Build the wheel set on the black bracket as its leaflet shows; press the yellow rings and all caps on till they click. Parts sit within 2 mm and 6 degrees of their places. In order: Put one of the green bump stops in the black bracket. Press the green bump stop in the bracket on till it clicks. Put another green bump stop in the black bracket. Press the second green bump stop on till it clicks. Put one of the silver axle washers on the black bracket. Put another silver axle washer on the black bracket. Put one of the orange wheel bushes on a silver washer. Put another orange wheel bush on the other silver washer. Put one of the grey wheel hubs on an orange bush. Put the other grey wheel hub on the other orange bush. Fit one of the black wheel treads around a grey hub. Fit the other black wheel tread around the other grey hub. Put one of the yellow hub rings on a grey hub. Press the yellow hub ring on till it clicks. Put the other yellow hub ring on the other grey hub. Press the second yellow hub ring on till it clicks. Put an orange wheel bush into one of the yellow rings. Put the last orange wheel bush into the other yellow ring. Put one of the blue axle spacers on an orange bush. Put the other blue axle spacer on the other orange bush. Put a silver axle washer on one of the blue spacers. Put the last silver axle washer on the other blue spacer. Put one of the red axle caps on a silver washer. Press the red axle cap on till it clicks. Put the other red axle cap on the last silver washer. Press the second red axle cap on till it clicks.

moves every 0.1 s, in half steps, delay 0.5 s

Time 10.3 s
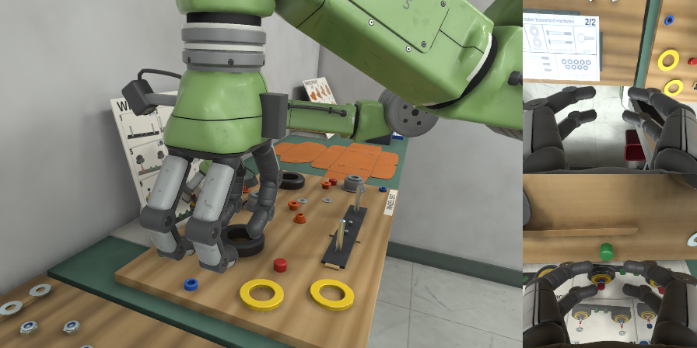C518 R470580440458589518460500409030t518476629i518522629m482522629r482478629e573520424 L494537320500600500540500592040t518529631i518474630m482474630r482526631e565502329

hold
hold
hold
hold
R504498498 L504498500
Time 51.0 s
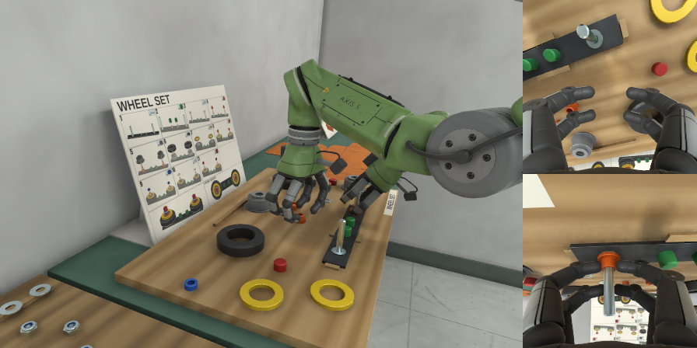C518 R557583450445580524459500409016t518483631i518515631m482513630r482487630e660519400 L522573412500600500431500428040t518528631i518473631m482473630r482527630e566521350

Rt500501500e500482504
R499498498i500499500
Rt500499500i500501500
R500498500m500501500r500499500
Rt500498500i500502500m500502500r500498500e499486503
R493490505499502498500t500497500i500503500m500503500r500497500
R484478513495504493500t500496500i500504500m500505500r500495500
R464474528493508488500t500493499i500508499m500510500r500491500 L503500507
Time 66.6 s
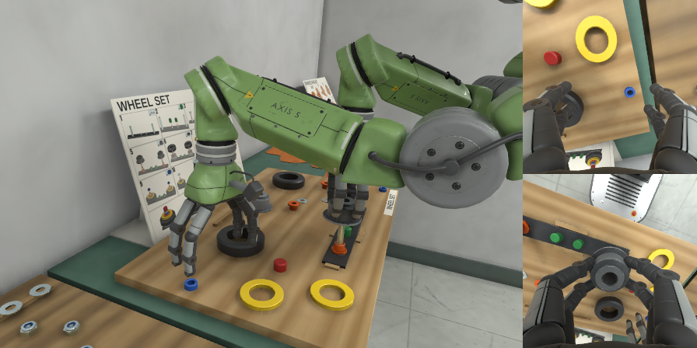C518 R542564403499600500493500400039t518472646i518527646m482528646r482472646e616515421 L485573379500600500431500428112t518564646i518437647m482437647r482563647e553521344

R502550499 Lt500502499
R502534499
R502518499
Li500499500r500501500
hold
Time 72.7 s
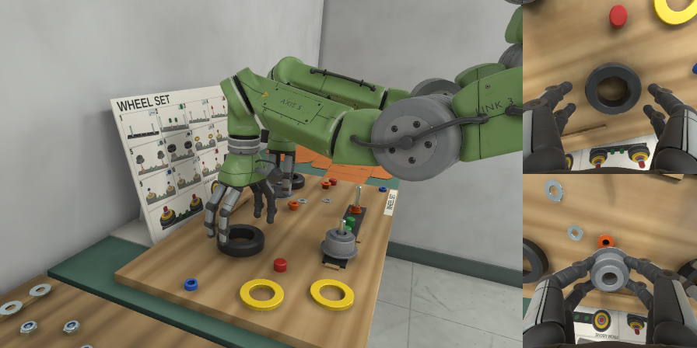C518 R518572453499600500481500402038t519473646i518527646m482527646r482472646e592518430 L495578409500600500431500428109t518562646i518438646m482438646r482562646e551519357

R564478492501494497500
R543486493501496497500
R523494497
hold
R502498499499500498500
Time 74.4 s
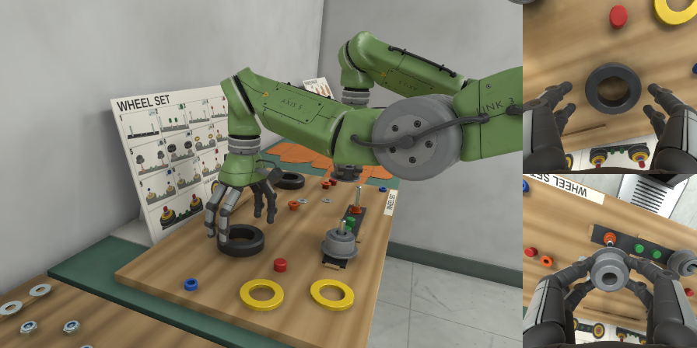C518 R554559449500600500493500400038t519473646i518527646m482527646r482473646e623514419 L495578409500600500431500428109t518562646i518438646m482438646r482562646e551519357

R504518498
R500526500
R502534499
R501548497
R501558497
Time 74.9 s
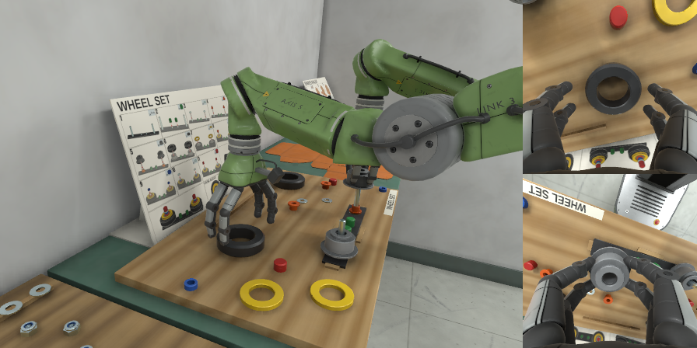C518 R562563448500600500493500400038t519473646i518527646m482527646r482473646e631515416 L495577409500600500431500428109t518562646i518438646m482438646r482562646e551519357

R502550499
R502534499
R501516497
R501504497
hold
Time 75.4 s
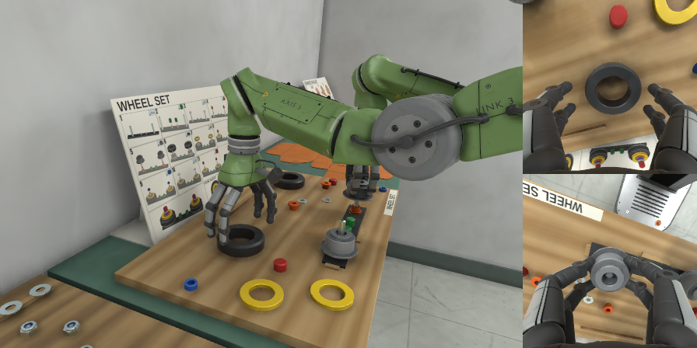C518 R562573448500600500493500400038t519473646i518527646m482527646r482473646e632520415 L495577409500600500431500428109t518562646i518438646m482438646r482562646e551519357

hold
L499512494
L495522489
L496526491
L498524496501500502500
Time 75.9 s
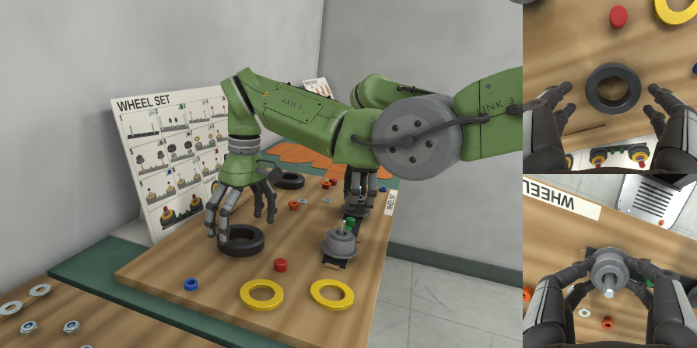C518 R562580448500600500493500400038t519473646i518527646m482527646r482473646e632521415 L495577409500600500431500428109t518562646i518438646m482438646r482562646e551519357

hold
R502500499 L502502499
hold
hold
Rt500508498i500488497m500489498r500513497 L501500497t500496500i500503500m500504500r500497500
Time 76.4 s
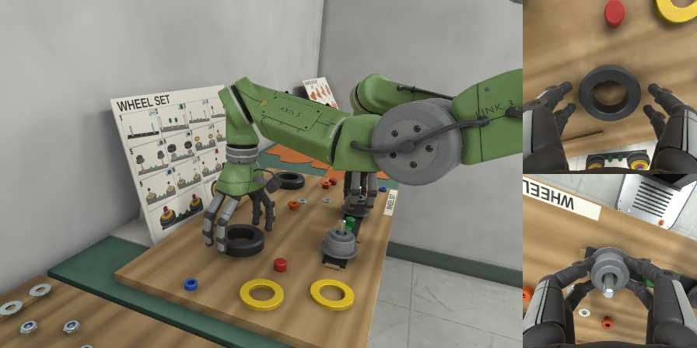C518 R562580448500600500493500400038t519473646i518527646m482527646r482473646e632521415 L494582408500600500431500428109t518562646i518438646m482438646r482562646e551520356

Rt500503499i500496499m500496499r500504499 L501502497t500490500i500509500m500509500r500491500
R502498499t500499500i500501500m500501500r500499500 L502502499t500488500i500513500m500512500r500488500
R502496499t500499500i500501500m500501500r500499500 Lt500489501i500518501m500518501r500482501
R500482500t500498500i500502500m500502500r500498500 Lt500504500i500501500m500502500r500499500
R495464504t500498500i500502500m500502500r500498500 Lt500499501i500512500m500512500r500488500
R479450518t500494500i500506500m500506500r500494500 Lt500476499i500540493m500540493r500459493
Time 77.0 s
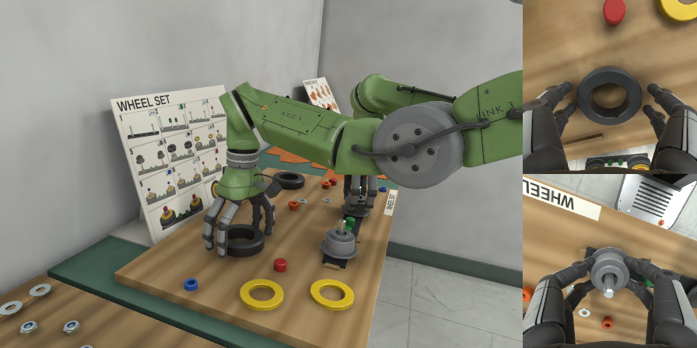C518 R562580448500600500493500400038t519473646i518527646m482527646r482472646e632521415 L494584408500600500431500428105t518560646i518439646m482440646r482560646e551521356

R461448532t500489500i500512500m500511500r500489500 Lt500456492i500563477m500563477r500435477
R441466549t500484500i500516500m500516500r500484500 Lt500456491i500562476m500562476r500433475
R427488564t500482501i500518501m500518501r500482501 Lt499464494i500554483m500553483r500442483
R424502572t500482500i500519500m500519500r500481500 Lt499473497i500545489m500544489r500452489
R428510577t500485500i500517500m500517500r500484500 Lt499481499i500535494m500534494r500462494
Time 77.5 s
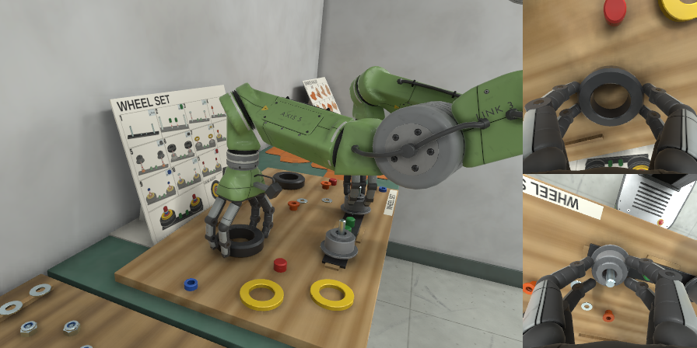C518 R561575449500600500493500400045t519469646i518530646m482530646r482469646e631520415 L494584408500600500431500428086t518553647i518451647m482451647r482552647e551521356

R437512582 L502490499t499489501i500524498m500523498r500473498
R443508585 L504478498500502500500t499496501i500514500m500513500r500483500
R450506591r500498500 L514464496500506500500t499498500i500509500m500508500r500487500
R455508593 L530452494500510500500t499500500i500506500m500505500r500490500
R460514585 L558446493500514500500
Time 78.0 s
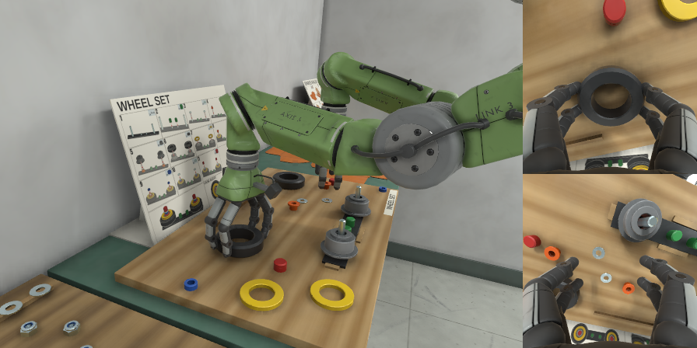C518 R544570465500600499493499400093t519445647i518554647m482554647r482446647e612519425 L494584408500600500431500428082t519551647i518453647m482453647r482551647e551521356

R469518570 L581446491499516498500t499496501i500509500m500509500r500485500
R483522542 L597452489499518498500t500492500i500514499m500514499r500480499
R493524518 L604456488499520498500t500489500i500518499m500518499r500476499
R499516503 L607460486499520498500t500489500i500520498m500520498r500475498
L606464487499520498500t499491500i500519499m500519499r500477499
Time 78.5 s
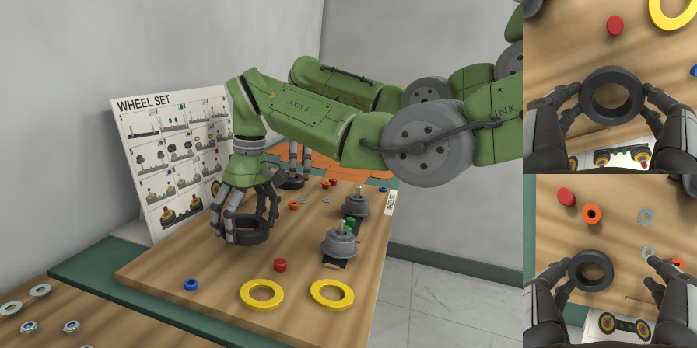C518 R529573489501600499493499400107t519439646i518562647m482562647r482438647e592517441 L498576407499600500427499432086t519554647i518452647m482452647r482552647e554520355

R501500497 L602470489499520498500t499492500i500517499m500517499r500479499
L591476489499518498500t499493500i500515499m500515499r500481499
L567492493498512496500t500494501i500514500m500513500r500482500
L541506495498508496500t500495501i500512500m500512500r500484500
L520506496t500496501i500511500m500511500r500485500
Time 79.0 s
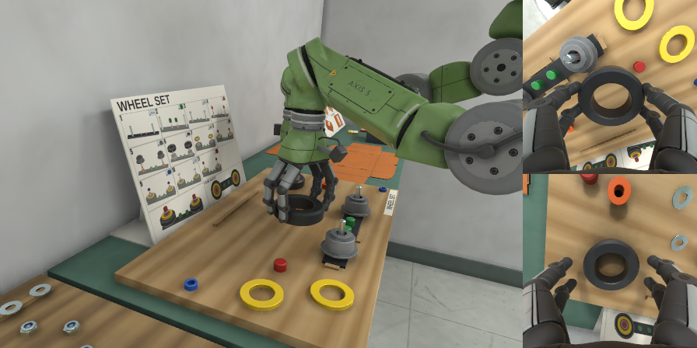C518 R525578498500600499493499400107t519439646i518562647m482562647r482438647e585516449 L525564405499600500416499445084t519552647i518452647m482453647r482551646e569518345

L507502497t499495500i501513500m501512500r501483500
Lt499493500i501516499m501515499r501480499
Lt499491500i501517499m501517499r501478499
hold
Lt500493500m501516499r501480499
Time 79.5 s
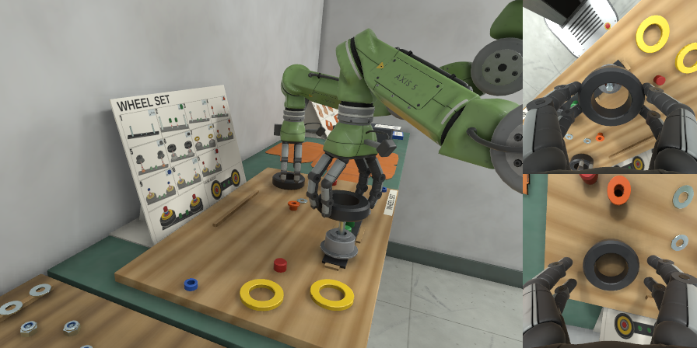C518 R525578498500600500493500400107t519439646i518562647m482562647r482438647e585516449 L542561403500600500410499456085t519553648i518452647m482452647r482552647e576516336

Li501516499m501515499r501481499
L502498499t500494500i501515499m501514499
Li501514500r501482500
Lt499495501i501513500m501512500r501483500
L501500497i501512500m501511500r501484500
L501510497i501512500m501511500r501484500
L501522497t500493500i501515499m501514499r501481499
Re498498501 L501534497t500491500i501518499m501517499r501478499e501526497
L500540500i501519499m501518499r501477499
L499536498i501518499m501517499r501478499
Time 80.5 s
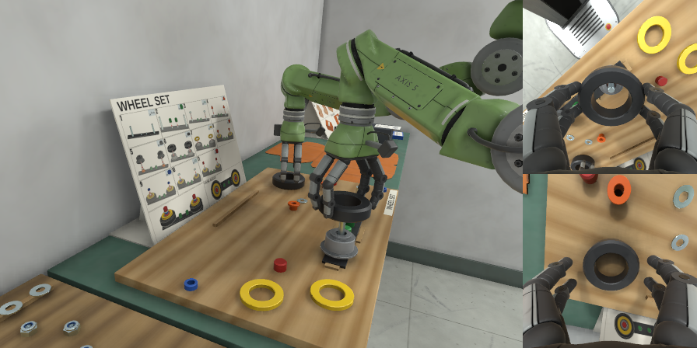C518 R525578498500600500493500400107t519439646i518562647m482562647r482438647e585516449 L543561403500600499410500456085t519553647i518452647m482452647r482552647e577516336

L501526497t499493500i501517499m501516499r501480499
L503522497i501516499m501515499
L502520499t499494500i501515499m501514499r501481499
L502522499i501514499m501514499r501482499
L501524497m501513500r501483500
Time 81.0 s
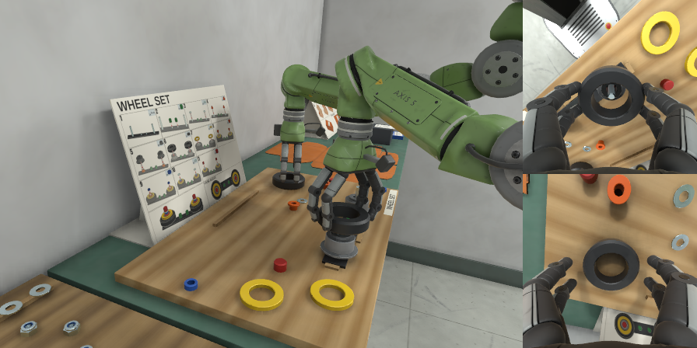C518 R525578498500600500493500400107t519439646i518562647m482562647r482438647e585516449 L543569403500600499410500456085t519552647i518452647m482453647r482551647e577521336

L501524497t500495500i501513500m501512500r501483500
L501522497i501512500m501511500r501484500
L501512497i501512500m501511500r501484500
Lr501483500
Li501513500m501513500r501482500
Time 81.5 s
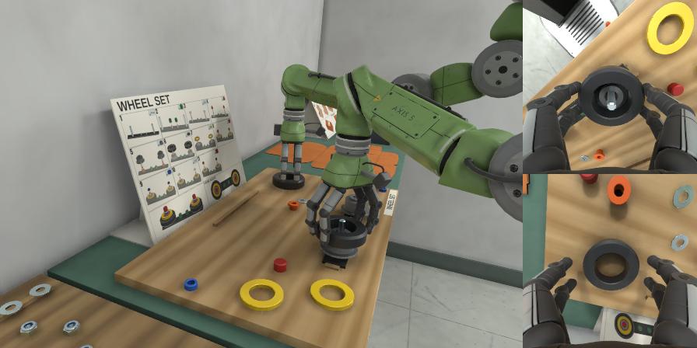C518 R525578498500600500493500400107t519439646i518562647m482562647r482438647e585516449 L543576403500600499410500456085t518553647i518452647m482453647r482552646e577523335

Lt499494501i501514500r501481500
R501502497t500504500i500497500m500497500r500502500 Lt499495501i501511500m501510500r501486501
R500514496t500510500i500492500m500491500r500508500 Lt500498500i500504500m500503500r500495500
R498524494t500512500i500488500m500488500r500512500 Lt500501500i500499500m500499500r500501500
R498524496t500504501i500494501m500494501r500506501 L502498499t500501500i500499500m500499500r500501500
R501518497t500517500i500471499m500471499r500529499 L502494499t500502500i500498500m500498500r500502500
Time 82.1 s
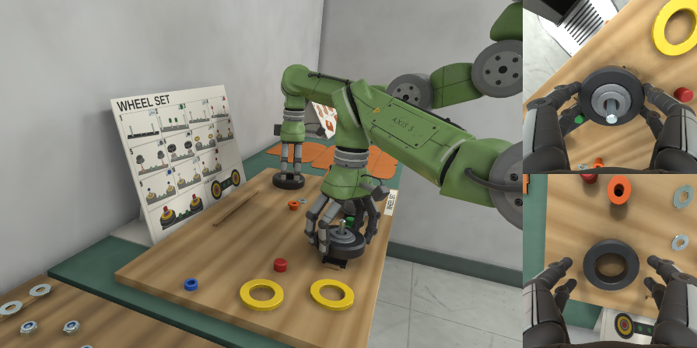C518 R525578498500600500493500400107t519439646i518562647m482562647r482438647e585516449 L543580403500600499410500456085t519553647i518452647m482452647r482552646e577524335

R502510499t500492500i500497500m500497500r500503500 L502482499t500502500i500498500m500498500r500502500
Rt500509500i500479498m500479498r500521498 L501466497t500504500i500496500m500496500r500504500
Rt499530496i500452488m500452488r500549488 L495448493499498503500t500502500r500503500
Rt500546490i500435475m500435475r500567475e500508500 L485434485496494506500t500500499i500496500m500496500r500501500
Rt500538493i500444482m500444482r500559482 L467438469495492509500r500499500
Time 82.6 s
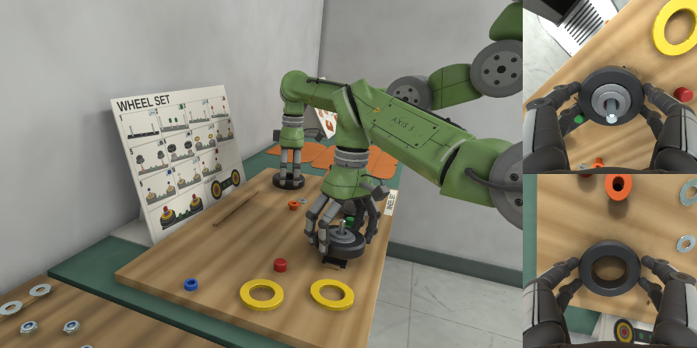C518 R525582497500600500493500400088t519449647i518552647m482552647r482448647e585517449 L543580403500600500410500456088t519554647i518450647m482451647r482553647e577524335

Rt499530497i500453489m500454489r500550489 L449450452495492509500t500498500
Rt499521499i500463494m500464494r500540494 L438468442495492509500t500499500
R503500497t499513500i500474498m500475498r500529498 L431484436493492509500
R504490494500498500500t499505501i500486500m500486500r500517500 L428498433493494509500
R506478489500496500500t499502500i500491500m500491500r500512500 L428508433493492509500
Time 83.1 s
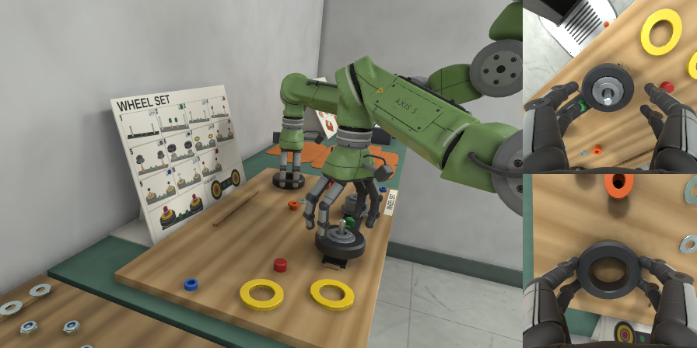C518 R525583497500600500493500400082t519450647i518548646m482547647r482450647e585518449 L541569401498600499411497454095t519557647i518446647m482447647r482557647e577520335

R515470465500494500500t499500500i500494500m500495500r500509500 L429520437493492509500
R529468440500490500500i500495500m500496500r500509500 L435532441493492509500
R541472417500486500500t500503500i500494500m500494500r500512500 L451548452494492511500
R549474407500486500500t500506501i500489500m500489500r500517500 L468558466496494511500
R556472406499484498500t500509501i500484500m500484500r500521500 L484552483
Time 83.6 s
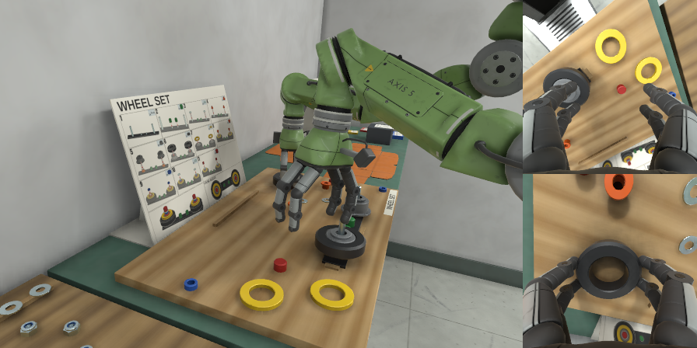C518 R525582497500600500494500400084t519448647i518548647m482548647r482448647e586518448 L522562384490599493415488448095t519556647i518445647m482445647r482556647e578520333

R560466411497484499500t500509500i500482499m500482499r500522499 L495538493498498505500
R564458420497484499500t500509500i500481499m500481499r500523499 L500522500
R567452428497484499500t499510500i500480499
R571446432499484498500t499509500i500481499r500522499e568482460
R573448436499484498500i500482499m500483499r500521499e568478462 Le500506500
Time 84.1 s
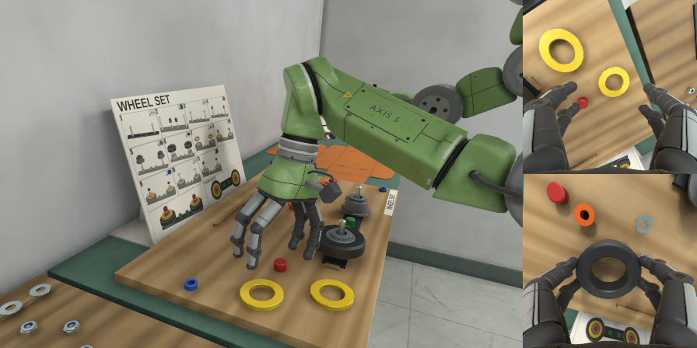C518 R535575478499600501504501400085t519448647i518549647m482548647r482448647e601521433 L508573372484598488420479443095t519556647i518445647m482445647r482556647e578526332

R567460443497486499500t500508500i500484499m500484499r500520499e566478465
R559478451497488499500t500507500i500485499m500485499r500518499e557482471
R540500466499492498500t500506500i500486500m500486499r500518500e541494480
R523518482499494498500r500517500e522508491 Le500500500
R508516494i500487500m500487499
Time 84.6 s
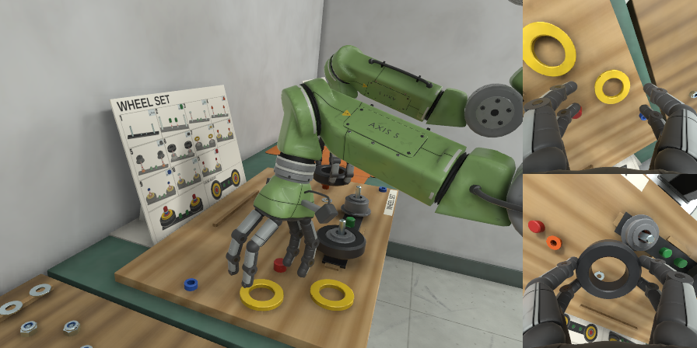C518 R552563458499600501519501402084t519449647i518548647m482548647r482449647e621517420 L507577372482597487421478443095t519556647i518445647m482445647r482556647e578527332

Rt499506500m500488500r500516500
R502500499499500498500
Rr500517500
R501498497
Ri500486500m500486500r500518500
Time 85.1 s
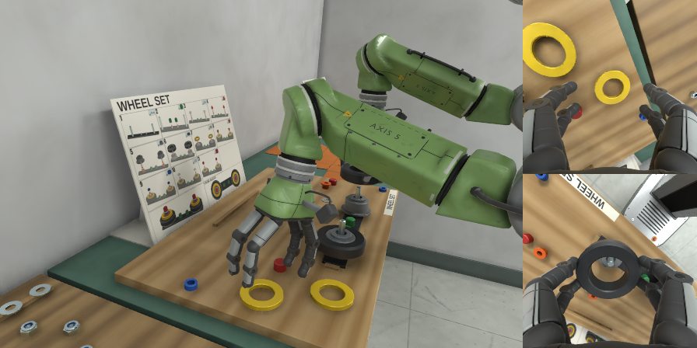C518 R563561449499600500527501404084t519448647i518548647m482548647r482448647e631516416 L508577372482597487421478443095t519556647i518445647m482445647r482556647e578528332

hold
hold
Lt500501500i500499500m500498500r500501500
Lt500505501i500494501m500494501r500505501
Lt500512501i500488501m500487501r500511501
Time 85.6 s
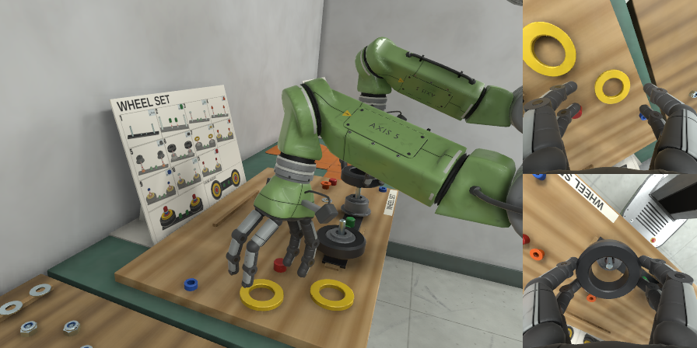C518 R563561448500600500527500404084t518448647i518548647m482548647r482448647e630516416 L508577372482597487421478443095t519556647i518445647m482445647r482556647e578527332

Lt500515500i500484500m500484500r500515500
Lt500512499i500488499m500488499r500512499
Lr500507499
Lm500498499
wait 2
R499508498t500508500i500484499m500485499r500520499 L502506499t500492500i500505500m500505500r500494500
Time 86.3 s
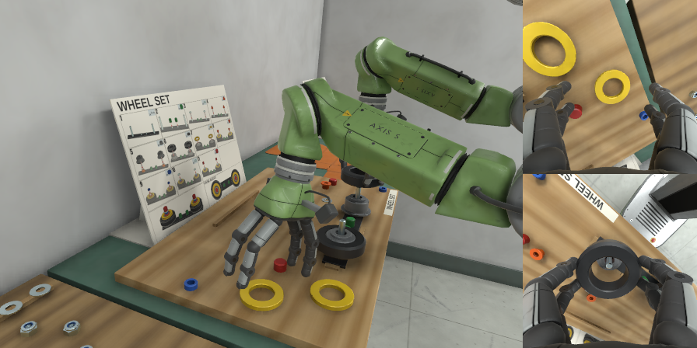C518 R563561448500600500527500404084t518448647i518548647m482548647r482448647e630516416 L508577372482597487421478443124t519570647i518430648m482430648r482570647e578527332

R496520495 L502512499t500487500i500510500m500511500r500488500
R496534495 L501516497i500511500m500512500r500488500
R499540498t500507500i500485499r500519500 L499514498t500492500i500510499m500511500r500489500
R500536500i500486499m500486499r500518500 L500514500t500494500i500510499m500511500r500489500
R500526500 L503512501i500510500m500512500r500488500
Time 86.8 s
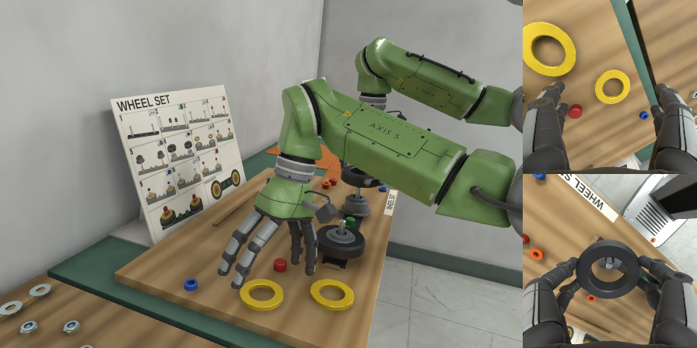C518 R563561448500600500527500404084t518448647i518548647m482548647r482448647e630516416 L508577372482597487421478443126t519574647i518427647m482426646r482574646e578527332

R502520499t500506500i500487499m500488499r500517500 L502506499t500495500i500511500m500511500r500489500
R502518499t500505501i500488500r500516500 Lt500494500i500512498m500511497r500488497
R502520499m500489500 Lt500492500i500511495m500512492r500488492
R502524499i500489500r500515500 L502500499t500492500i500512489m500513487r500487487
R501526497i500487500m500488500r500517500 Lt500492497i500511486m500507491r500494491
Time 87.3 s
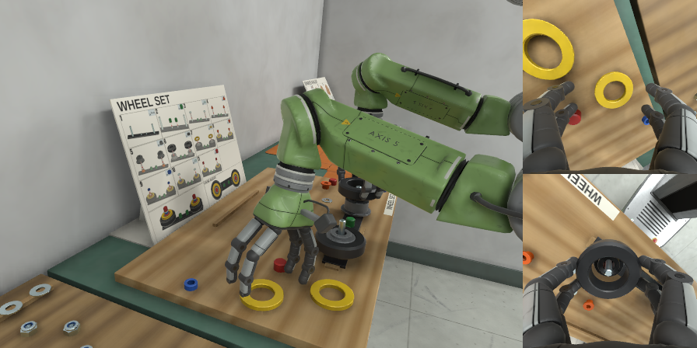C518 R562571448500600500527500404084t519448647i518548647m482548647r482448647e631521416 L508581372482597487421478443098t519557647i518444647m482445647r482555647e578529332

R502520499501500502500t499508500i500484499m500485499r500520499 Lt500491494i500504493m500504493r500496493
R502512499t499509500i500483499m500483499r500522499 Lt500491491i500503495m500502496r500498496
Ri500482499 Lt500492490i500501498
Rt500508500i500483500r500520500 Lm500501498r500499498
Rt500507500i500484500m500485499r500519500 Lt500497495
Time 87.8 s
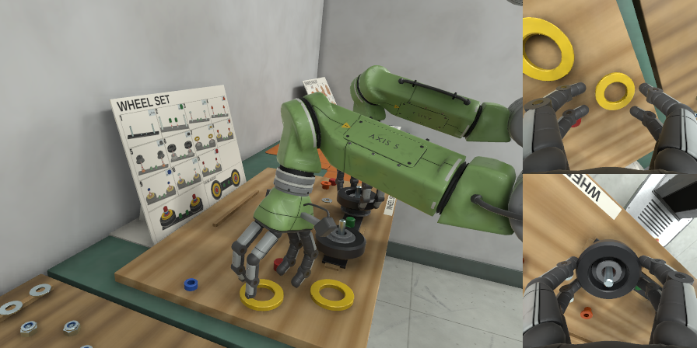C518 R562576448500600500527500404084t519448648i518549647m482548647r482448647e631523416 L508582372482597487421478443072t519548647i518460642m482463639r482537639e578529332

Ri500485500r500518500 Lt500498496
Rt500506500i500486500m500486500 Lt500497501i500506498m500506498r500494498
Lt500500501i500502499m500503500r500497500
Lt500496498i500504499m500505500r500495500
Lt500496497i500503501
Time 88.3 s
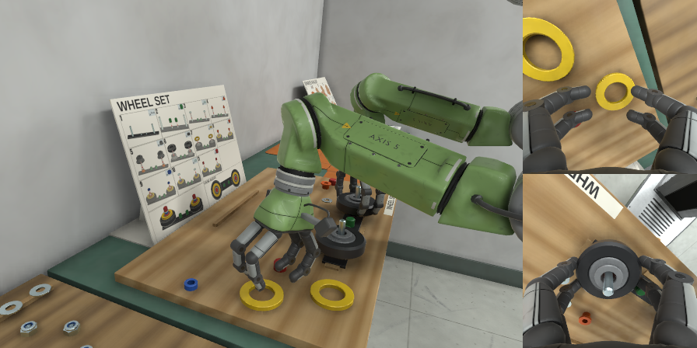C518 R562579448499600500527500404084t519449647i518548647m482548647r482448647e632524415 L508582372482597487421478443051t519534635i518468632m482468631r482532631e578529332

Li500503500
Lt500496499
Lt500497499i500503499m500504499r500496499
Lt500498500i500501500m500501500r500499500
Lt500498499i500505499m500504499r500496499
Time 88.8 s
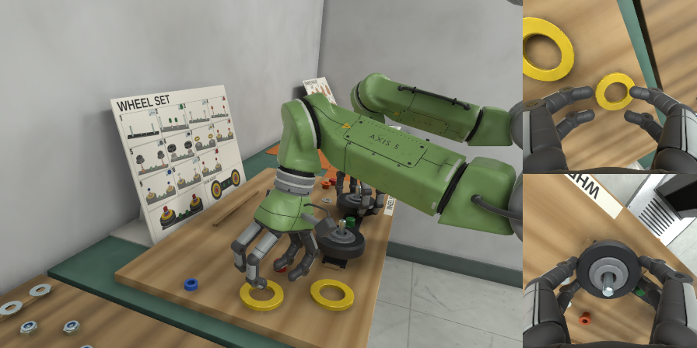C518 R562579448500600500527500404084t519448647i518548647m482548647r482448647e632524415 L508582372482597487421478443045t519532633i518471630m482472631r482528630e578529332

Lt500500501i500499500m500499500r500502500
Lt500500501
Lt500501501r500502501
Lt500509507r500490504
Lt500521511r500502506
Lt500519510r500508506
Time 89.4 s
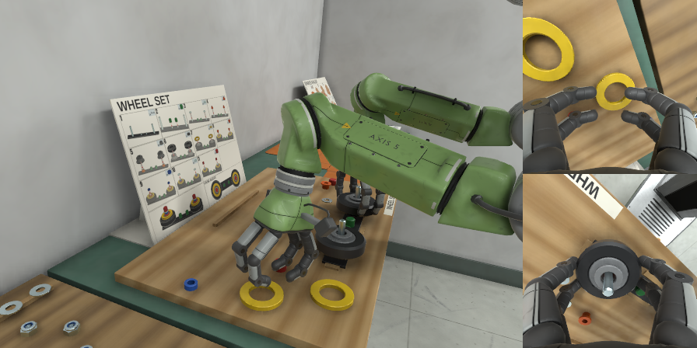C518 R562579448500600500527500404084t519448647i518548647m482548647r482448647e632524415 L508582372482597487421478443033t519525630i518476630m482476630r482524630e578529332

Lt500513506r500514506
Lt500506503r500512505
Lr500509505
Lt500502501r500509504
Lr500508503
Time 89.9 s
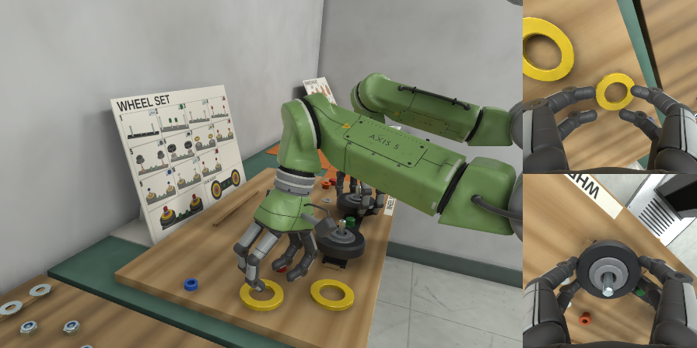C518 R562579448500600500527500404084t519448647i518548647m482548647r482448647e632524415 L508582372482597487421478443054t519543642i518474630m482475630r482526636e578529332

Lt500502501r500509503
Lt500503501r500508503
Lt500504501r500508502
Lt500504501r500506502
Lt500504501r500504501
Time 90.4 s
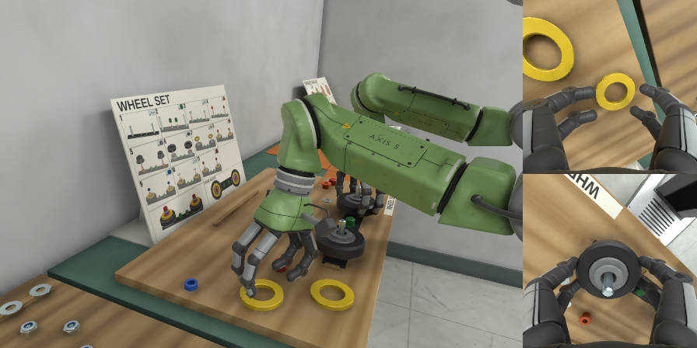C518 R562579448500600500527500404084t519448647i518548647m482548647r482448647e632524415 L508582372482597487421478443060t519550645i518474630m482475630r482541643e578529332

L500502500t500499500
L497512499t500499500
L496524495t500501500
Rt499507500i500485499m500486499r500520500 L498530496
L499528498t500503500
L500516500
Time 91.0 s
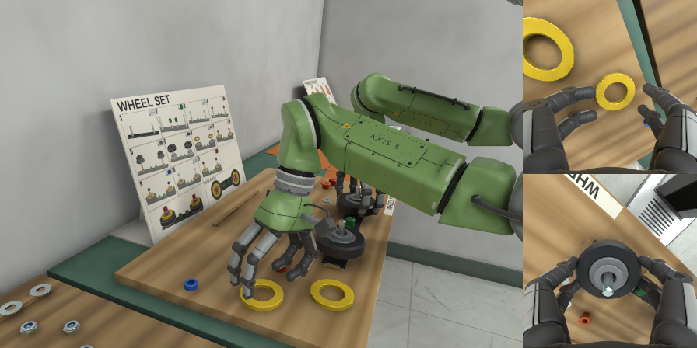C518 R562579448500600500527500404084t519448647i518548647m482548647r482448647e632524415 L508582372482597487421478443066t519556647i518474630m482475630r482554647e578529332

Ri500486500r500518500 L502504499
L502504499m500499501
Rt500506500i500487500m500488499r500517500
Lt500494500r500493500
Lt500487501r500491500
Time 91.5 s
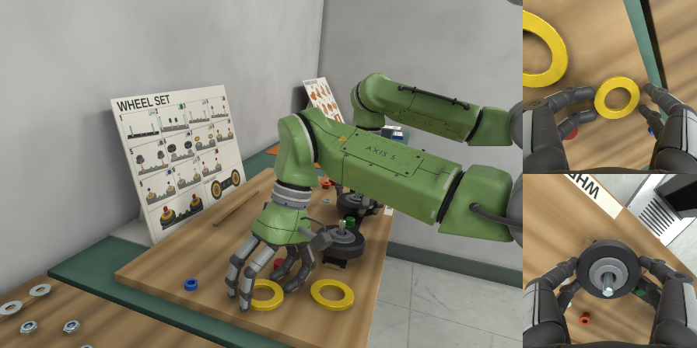C518 R562579448500600500527500404084t519448647i518548647m482548647r482448647e632524415 L507588371482597487421478443067t519556647i518474630m482475630r482554647e578530332

Rt500505500i500488500m500488500r500516500 Lt500487501
Lt500488500r500492500
Ri500489500m500489500 Lt500487500i500500501r500492500
Lt499487500r500492500
Lr500492500
Ri500488500m500488500r500517500
